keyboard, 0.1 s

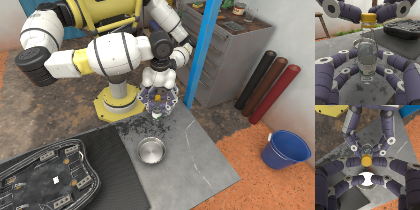R 26 667 602, 0 100 1, 99 0 -10, 27, tips 29 -28 210, 29 24 210, -29 21 210, -29 -21 210. L 29 778 637, -21 31 -93, -97 0 22, 49, tips 29 37 234, 29 -37 233, -29 -38 233, -29 38 234. Camera 868, 3 75 66, 100 -4 0

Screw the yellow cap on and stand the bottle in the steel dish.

R> x14 index 0 -1 -1 ring 0 1 0 L> x15
